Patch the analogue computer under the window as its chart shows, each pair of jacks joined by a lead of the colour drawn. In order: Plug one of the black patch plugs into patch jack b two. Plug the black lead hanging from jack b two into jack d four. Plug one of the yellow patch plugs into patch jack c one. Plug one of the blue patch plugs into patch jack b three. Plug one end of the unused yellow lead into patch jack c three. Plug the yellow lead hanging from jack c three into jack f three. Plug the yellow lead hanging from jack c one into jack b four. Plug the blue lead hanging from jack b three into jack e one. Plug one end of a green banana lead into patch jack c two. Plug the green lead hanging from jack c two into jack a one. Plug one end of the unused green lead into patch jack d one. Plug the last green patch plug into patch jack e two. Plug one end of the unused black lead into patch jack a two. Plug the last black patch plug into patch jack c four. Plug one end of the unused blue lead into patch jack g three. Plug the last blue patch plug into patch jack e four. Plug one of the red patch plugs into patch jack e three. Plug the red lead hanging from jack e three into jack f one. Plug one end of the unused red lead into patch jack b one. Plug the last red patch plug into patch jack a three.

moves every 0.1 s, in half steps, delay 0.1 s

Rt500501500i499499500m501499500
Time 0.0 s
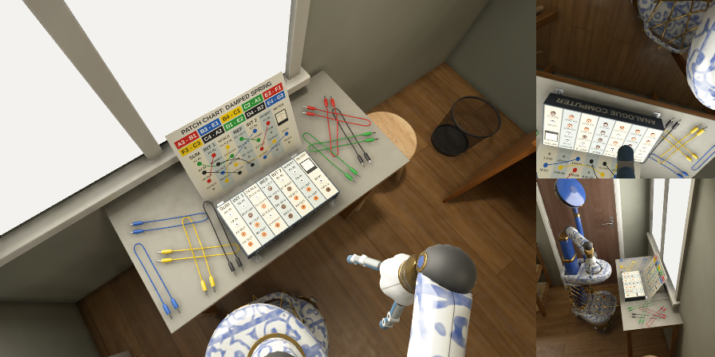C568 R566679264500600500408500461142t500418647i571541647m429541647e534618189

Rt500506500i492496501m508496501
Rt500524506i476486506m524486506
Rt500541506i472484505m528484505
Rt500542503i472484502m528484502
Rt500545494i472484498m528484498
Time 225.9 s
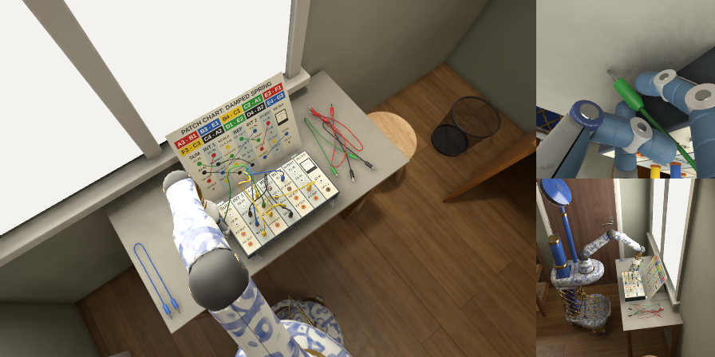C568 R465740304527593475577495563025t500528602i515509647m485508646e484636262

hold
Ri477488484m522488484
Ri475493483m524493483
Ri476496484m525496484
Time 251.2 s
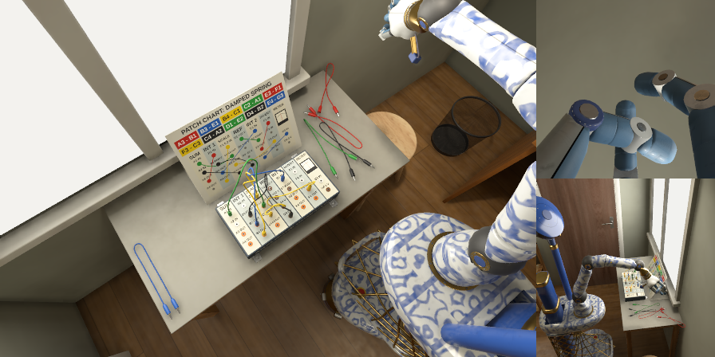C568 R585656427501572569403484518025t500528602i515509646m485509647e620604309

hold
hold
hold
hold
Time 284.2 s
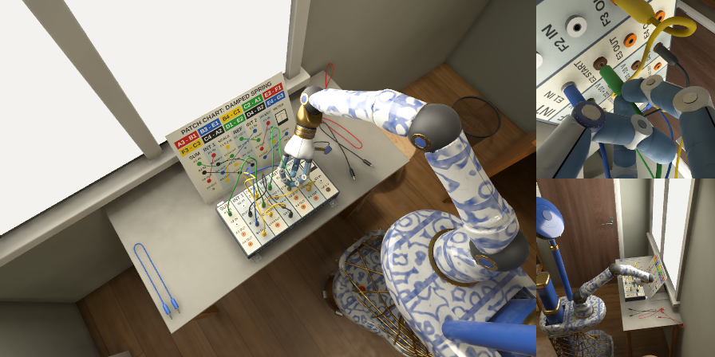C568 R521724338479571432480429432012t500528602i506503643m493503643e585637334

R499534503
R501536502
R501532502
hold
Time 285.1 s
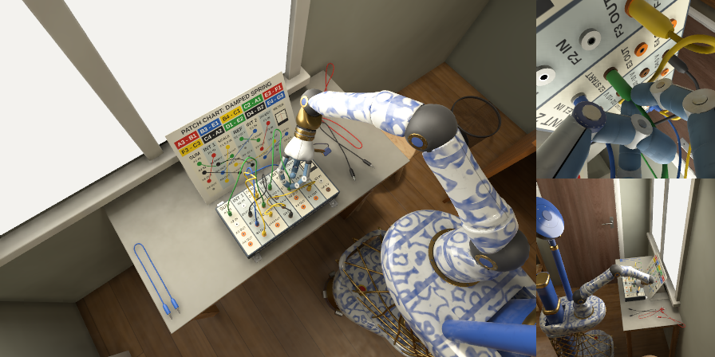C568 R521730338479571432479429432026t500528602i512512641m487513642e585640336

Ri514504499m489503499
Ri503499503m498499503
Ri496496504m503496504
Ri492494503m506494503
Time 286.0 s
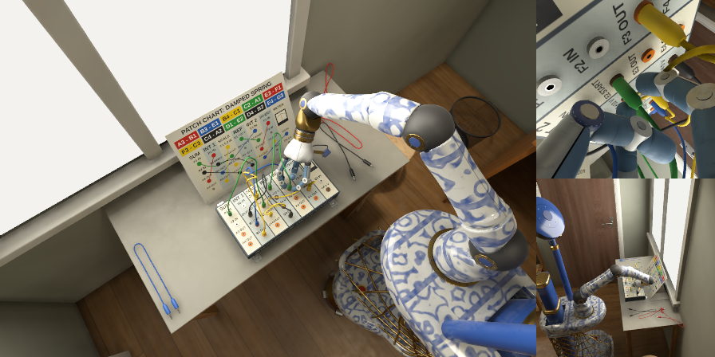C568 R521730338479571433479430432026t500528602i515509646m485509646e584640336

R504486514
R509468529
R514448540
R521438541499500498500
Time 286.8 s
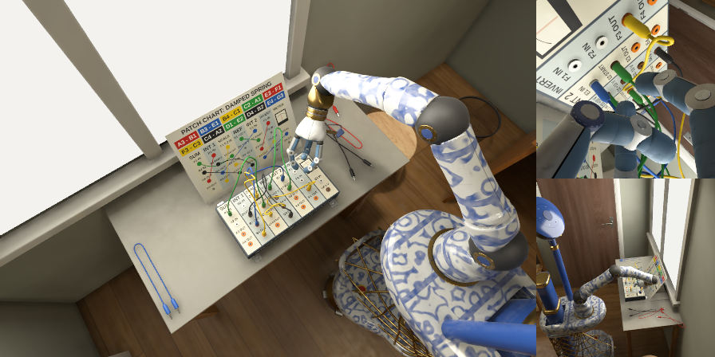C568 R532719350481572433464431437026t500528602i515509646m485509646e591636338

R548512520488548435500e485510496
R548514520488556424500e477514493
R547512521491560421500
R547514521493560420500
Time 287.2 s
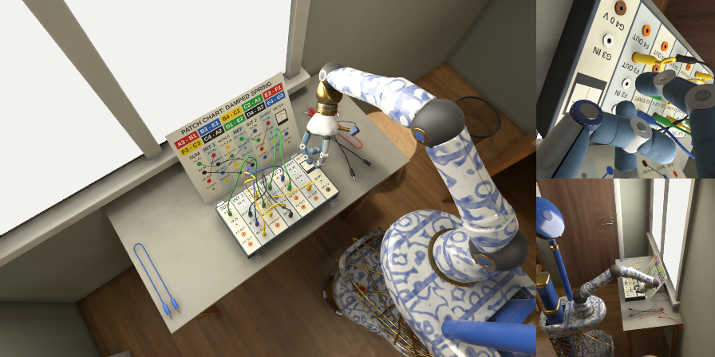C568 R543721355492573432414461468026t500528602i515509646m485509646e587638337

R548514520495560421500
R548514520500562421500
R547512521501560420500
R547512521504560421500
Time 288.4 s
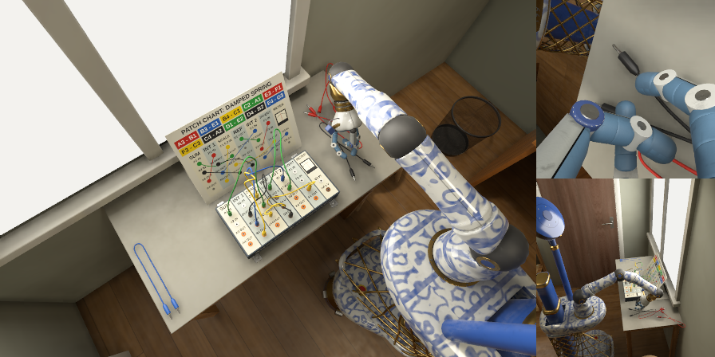C568 R571734366522570433477571567026t500528602i515509646m485509646e578654338

R505518487502500499500
hold
hold
R500500500
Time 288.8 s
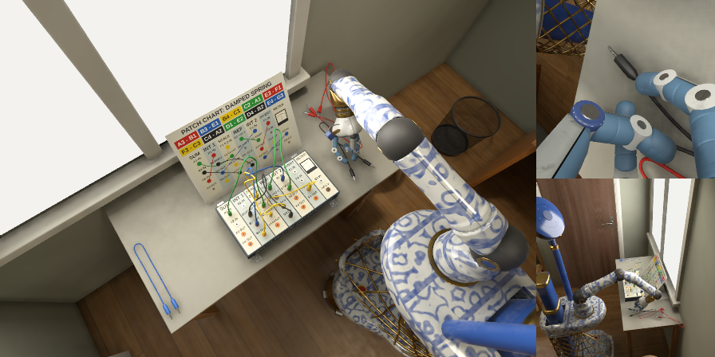C568 R572737364523571433478571567026t500528602i515509646m485509646e576655337

R501500497
R505504487500504500500
R506508475500508500500e493488485
R508508470500510500500e492486482
R510510469500512500500
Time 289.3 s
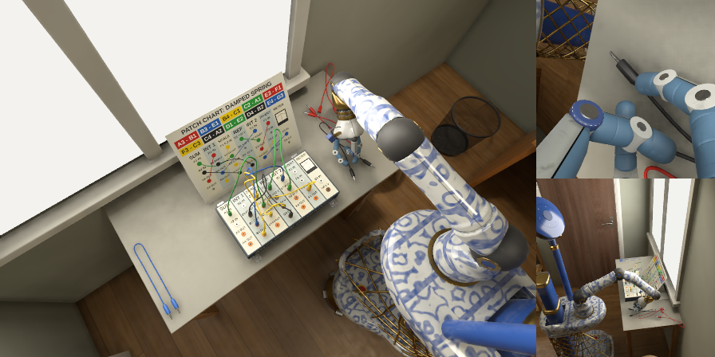C568 R573739360520571432480571568026t500528602i515509646m485509646e575652335

R508518479500512500500
R503528488500510500500
R501532493
R501528497
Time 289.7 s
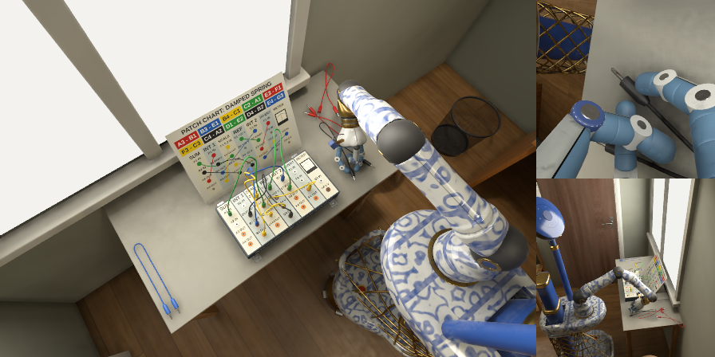C568 R574743356514571431486571569025t500528602i515508646m485508646e575653335

R501522497i501504502m499504502
Ri502511504m497511505
Ri503520506m496519506
Ri503527506m496526506
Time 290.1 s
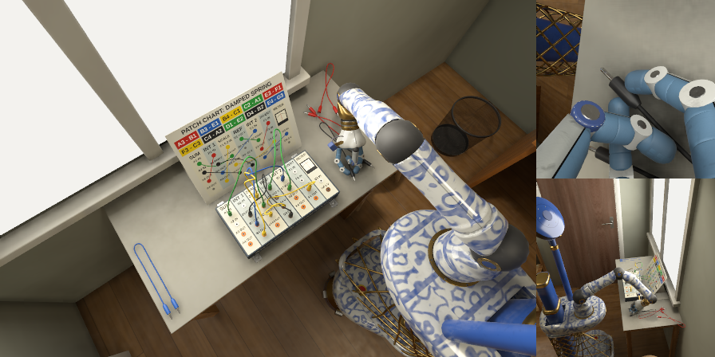C568 R574745356514571431486571569020t500528602i514501644m487501643e575653335

Ri506529506m494529506
Ri509531506m491531506
R501518497500500500500
Ri479492487m520491488
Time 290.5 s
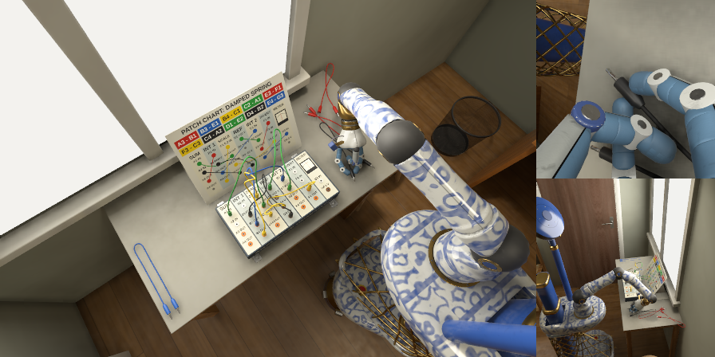C568 R574744356514571431486571569021t500528602i513505646m487505645e575653335

Ri476490484m523490485
hold
Ri480498489m519498490
Ri481501490m518501491
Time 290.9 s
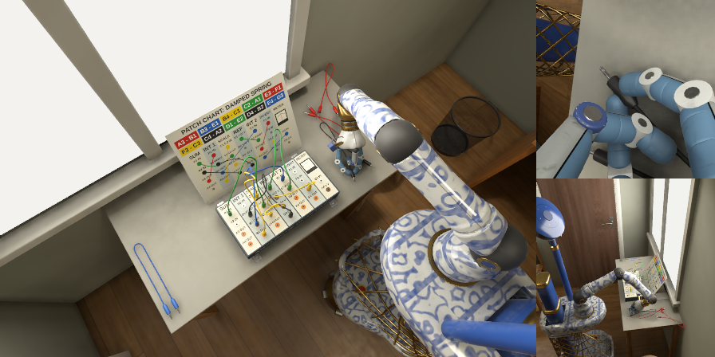C568 R574746356514571431486571569017t500528602i511497642m490497642e575654335

Ri481500490m518501492
hold
hold
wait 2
R499482498
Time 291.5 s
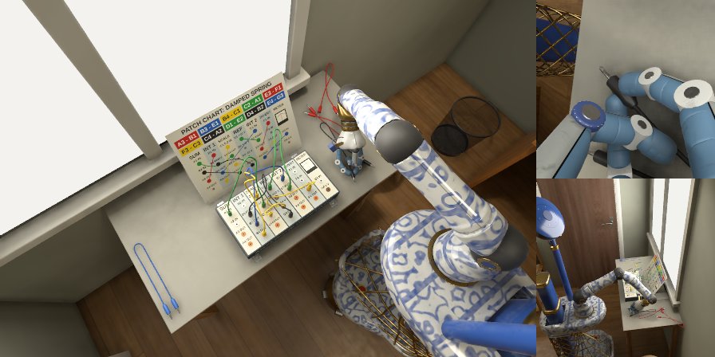C568 R574746356514571431486571569017t500528602i511497642m490497642e575654335

R499458498
R500426500503500501500
R501402502508500503500e512432464
R502388504519500503500
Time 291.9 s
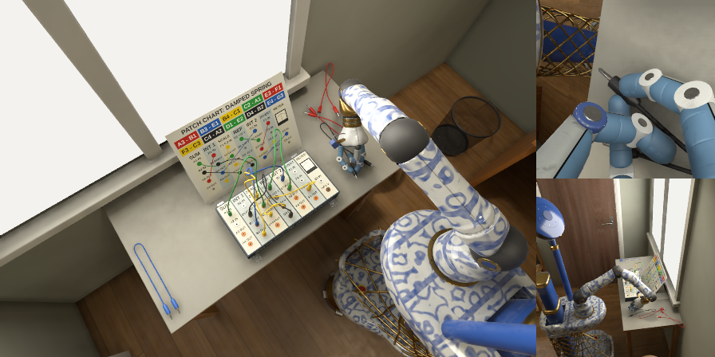C568 R574734356513572432486569571016t500528602i510498642m490499643e577643330

R502382504526500504500
R502380504534498507500
R502380505543498509500
R502382504545500508500e562408404
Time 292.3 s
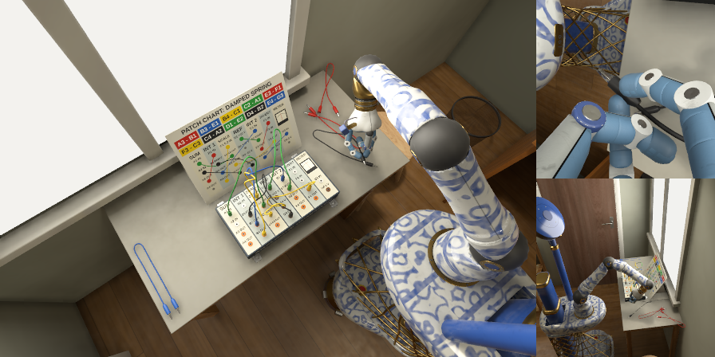C568 R574712357510584447483554582016t500528602i510498642m490499643e583626318

R502382504545500508500e573422408
R500384504545498508500e589432416
R503384503545498508500e605440426
R503382503545500508500
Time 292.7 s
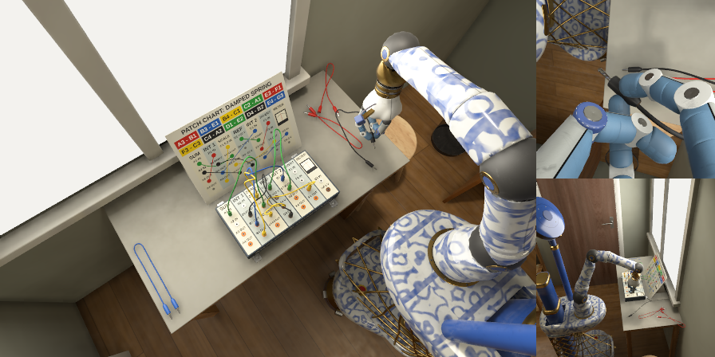C568 R574686359503598480480520596016t500528602i510498642m490499643e600607298

R503384501545500508500
R501386497545498508500
R500386491546498510500
R500384485548500509500
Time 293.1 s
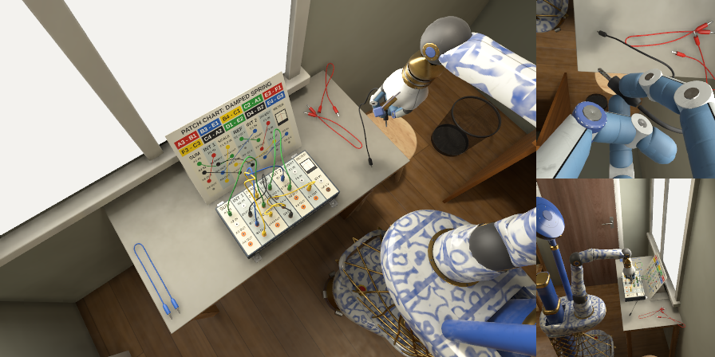C568 R574657360495598519479481596016t500528602i510498642m490499643e641599293

R501384478548500509500
R499386468548500509500
R500390465545502508500
R500396465540502506500
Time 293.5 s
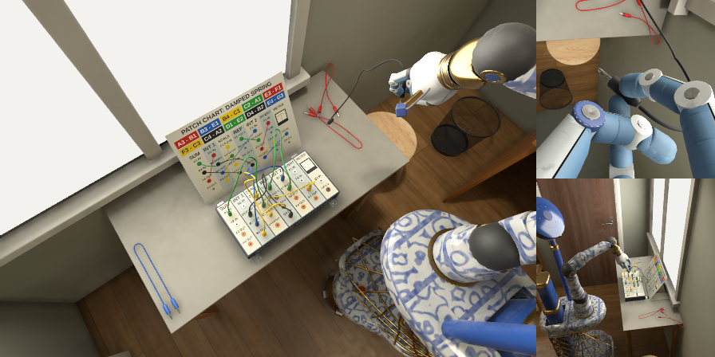C568 R574631355487584552482446582016t500528602i510498642m490499643e656601293

R499404468535500504500e510502493
R497426475525500502500
R499452483513500501500
R498478490506500499500
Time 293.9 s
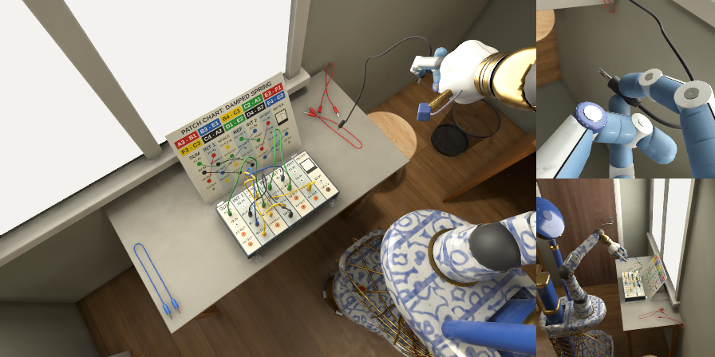C568 R574612350484570569485429569016t500528602i510498642m490499643e657602292

R499494498
hold
hold
hold
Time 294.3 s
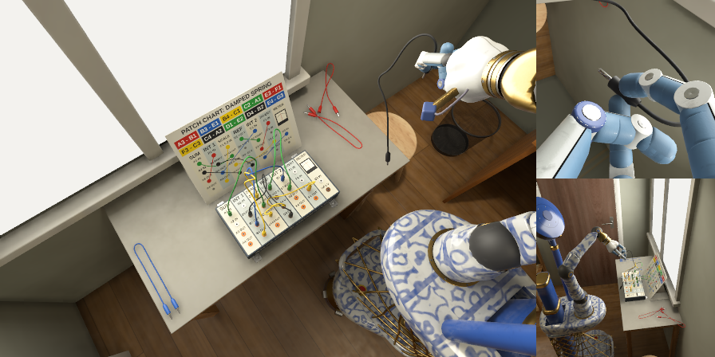C568 R574610349484569571485428567016t500528602i510498642m490499643e657601292

hold
B500502500
B500508500
R499500498 B500516500
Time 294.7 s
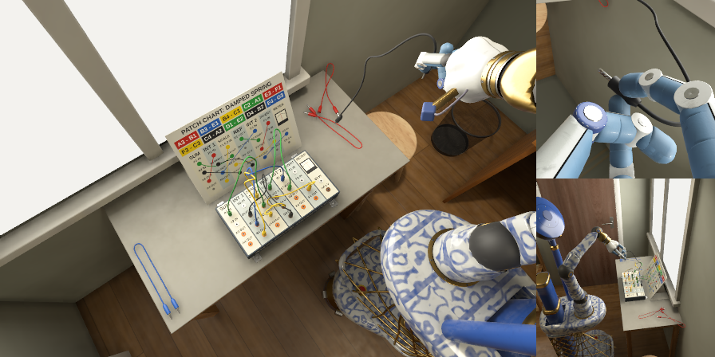C568 R574610349484569571485428567016t500528602i510498642m490499643e656601291

B500523500
B500529500
B500534500
B500540500
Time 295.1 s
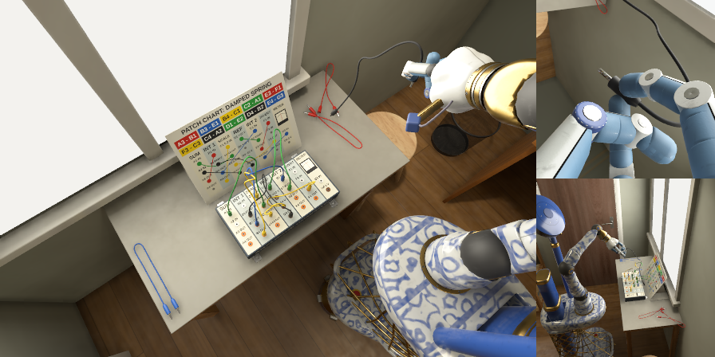C568 R565610343484569571485428567016t500528602i510498642m490499643e645601284

B500544499
B500547499
B500549500
B500550500
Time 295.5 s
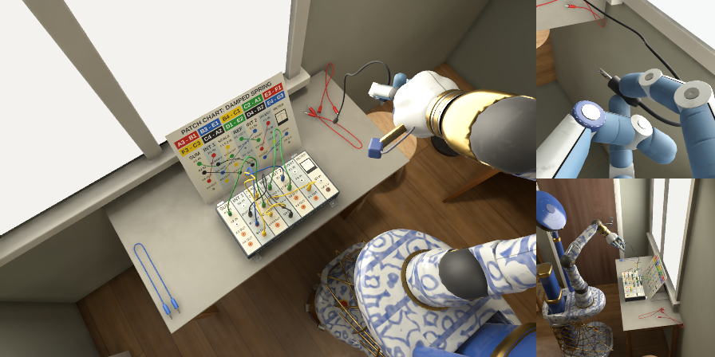C568 R548610331484569571485428567016t500528602i510498642m490499643e629601272

B500549500
B500548500
B500546500
B500543500
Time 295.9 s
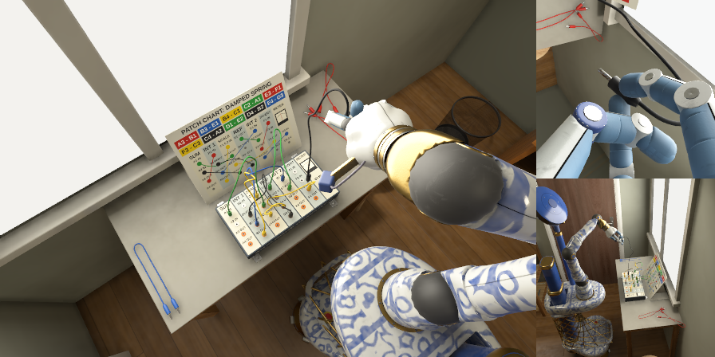C568 R531610319484569571485428567016t500528602i510498642m490499643e611601260

B500539500
B500534499
B500528499
B500521500
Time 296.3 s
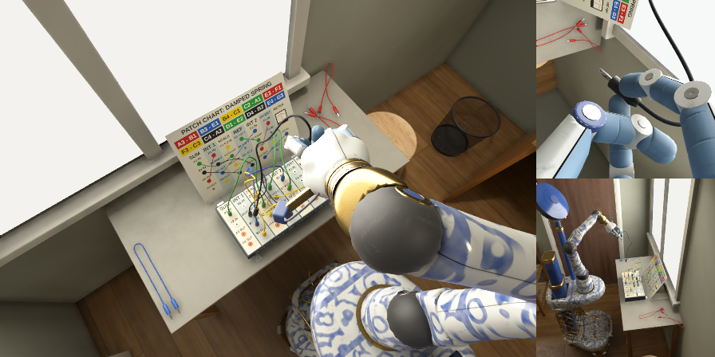C568 R518610310484569571485428567016t500528602i510498642m490499643e601601252

B500514500
hold
hold
hold
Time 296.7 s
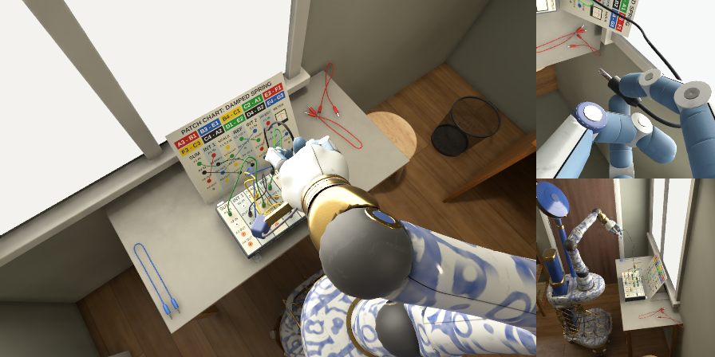C568 R513610306484569571485428567016t500528602i510498642m490499643e596601249

hold
hold
hold
hold
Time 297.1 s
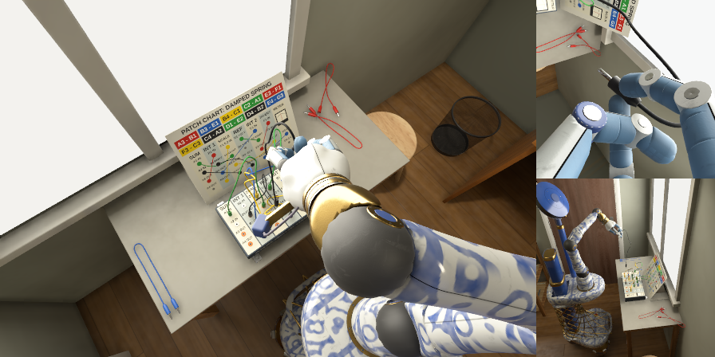C568 R513610307484569571485428567016t500528602i510498642m490499643e596601249

hold
R484500490
R463502477
R439502462
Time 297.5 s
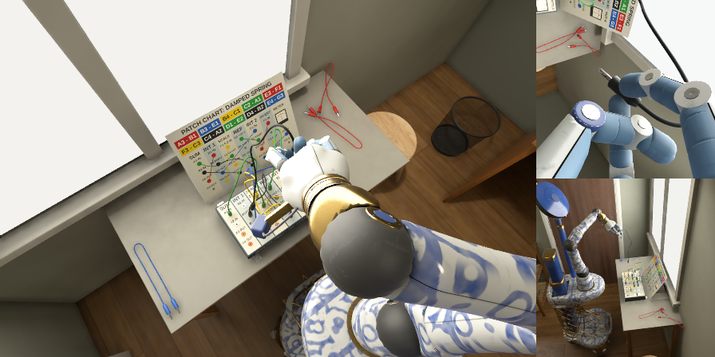C568 R511610305484569571485428567016t500528602i510498642m490499643e593601248

R422502449
R410504442
R405504440
R405504440
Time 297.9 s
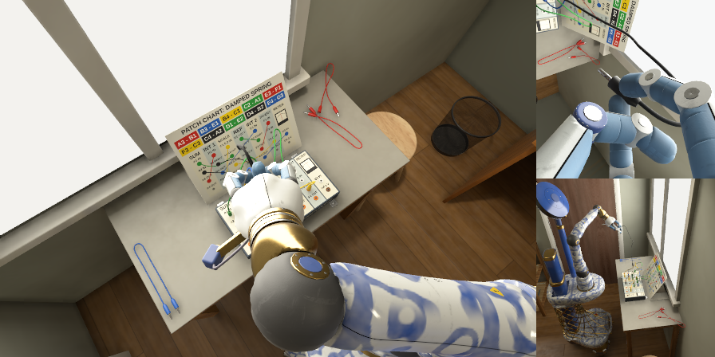C568 R496611295484569571485428567016t500528602i510498642m490499643e581599245

R407504439
R408504441
R405506440
R404512442
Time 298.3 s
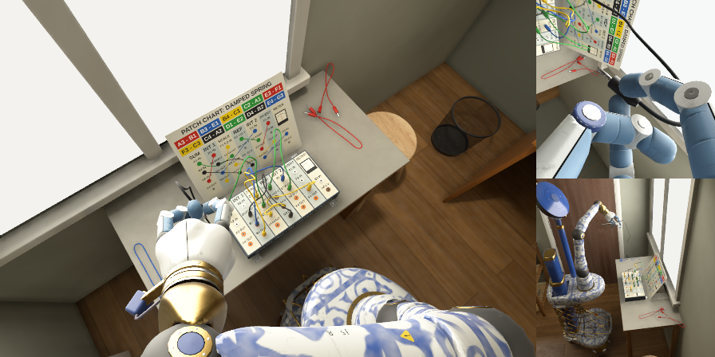C568 R475612281485569571485428568016t500528602i510498642m490499643e560600240

R408522447
R418546458e425532470
R429572473
R448590493
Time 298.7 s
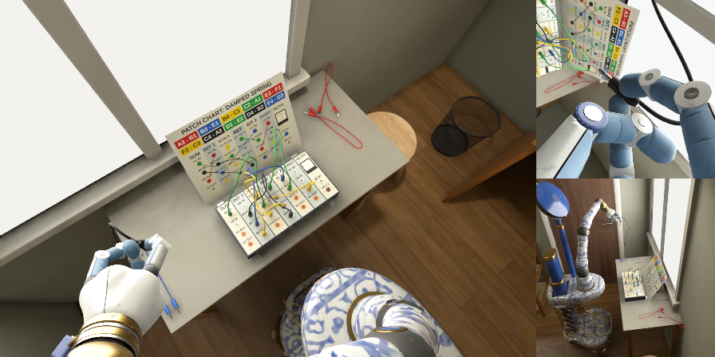C568 R455618270485569571485428568016t500528602i510498642m490499643e539607233

R464602507
R473606514
R478608514
R479610516
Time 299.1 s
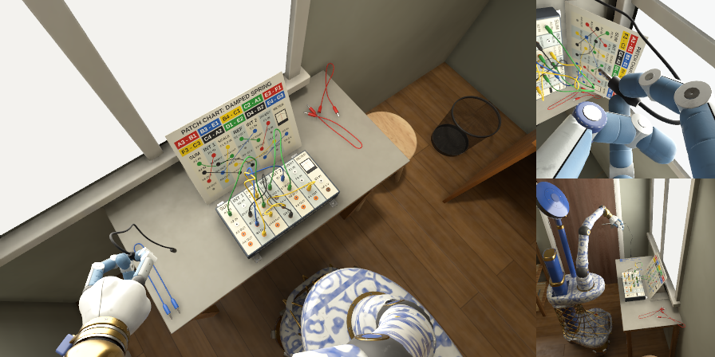C568 R445643270485569571485427567016t500528602i510498642m490499643e535609232

R480608518
R488606523500498500500
R502604530
R525592541
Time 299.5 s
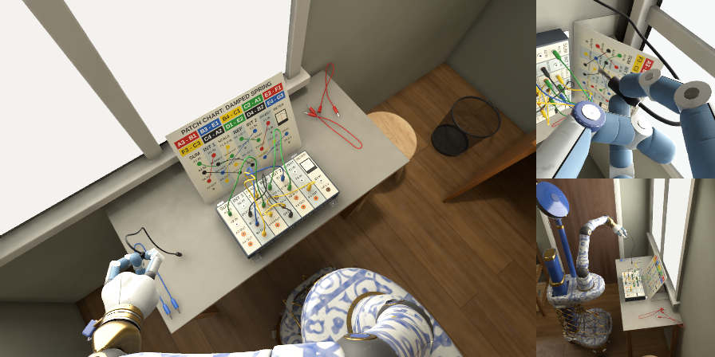C568 R442667275485568571485427567016t500528602i510498642m490499643e531611232

R547580551
R566564558
R575552560
R582546564
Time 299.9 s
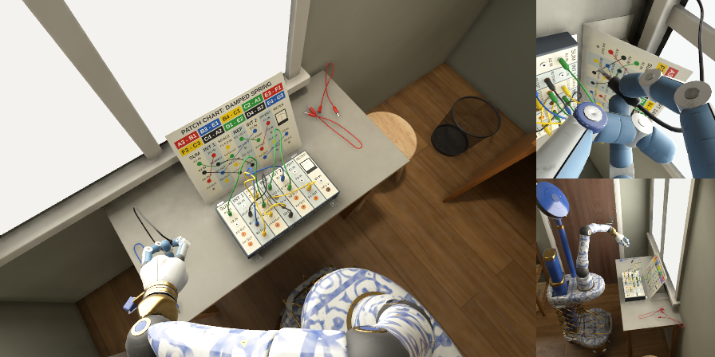C568 R453684286484568571485427567016t500528602i510498642m490499643e538607236

R582546564
R579548563
R575552559
R568566553
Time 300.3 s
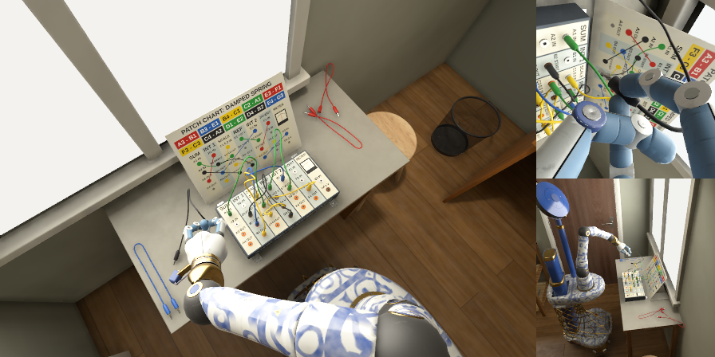C568 R468693299484569571485427567016t500528602i510498642m490499643e543604239

R555580543500500500500
R531590525
R512590508
R503572501e439534481
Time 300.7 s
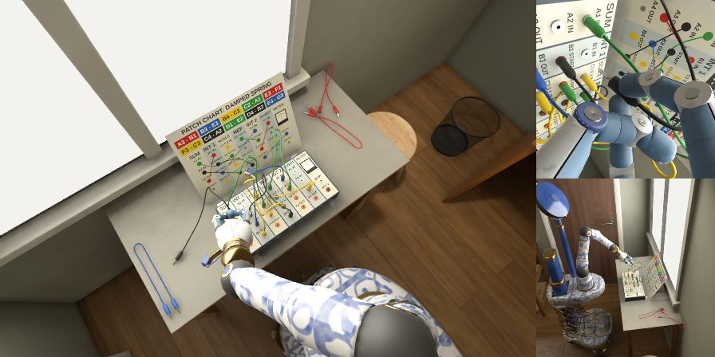C568 R480713309484569571485427567016t500528602i510498642m490499643e534609239

R502550499
R502524499
R500506500
hold
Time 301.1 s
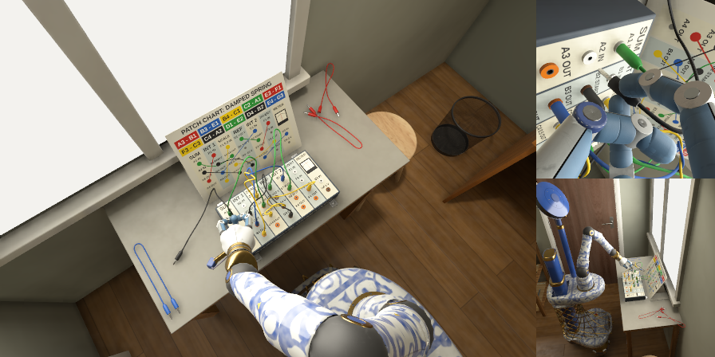C568 R480723309484569571485427567016t500528602i510498642m490499643e528613237

hold
hold
hold
R500500500
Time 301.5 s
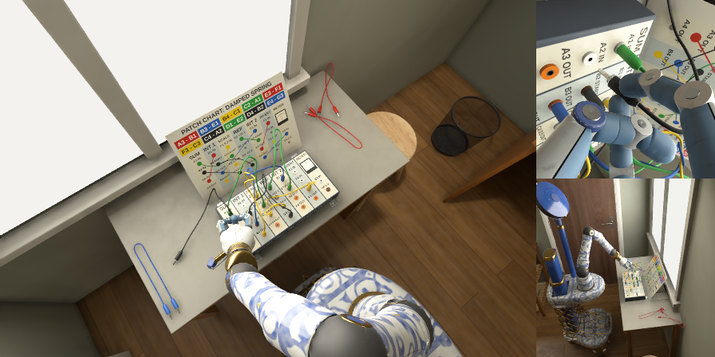C568 R480723308484569571485427567016t500528602i510498642m490499643e528613237

R499504498
R498508496
R498508495
R498506496
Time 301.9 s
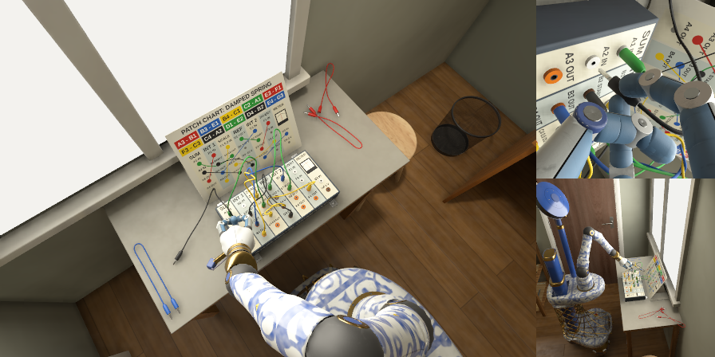C568 R480724308484569571485427567016t500528602i510498642m490499643e527613237

R499506498
R500506500
R500506500
R502506499
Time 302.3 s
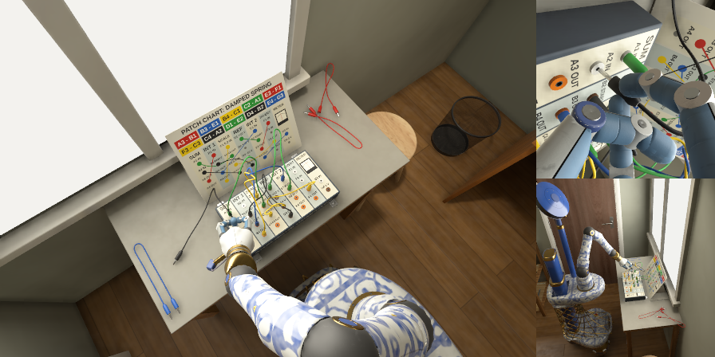C568 R480725307484569571485427567016t500528602i510498642m490499643e526614237

R503504497
R503502497
R503502497
R504504498
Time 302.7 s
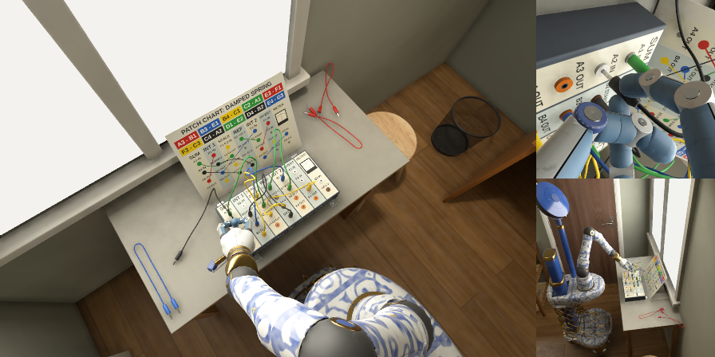C568 R480726307484569571485427567016t500528602i510498642m490500643e525615236

R502506499
R502510499
R500512500
R500512500
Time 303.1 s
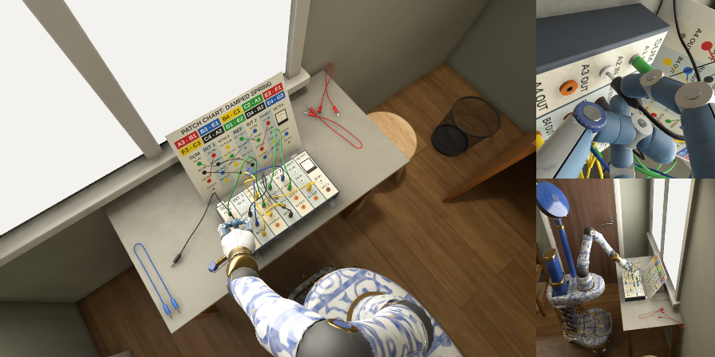C568 R480728307484569571485427567016t500528602i510499642m490500643e524616236

R500510500
R500506500
hold
hold
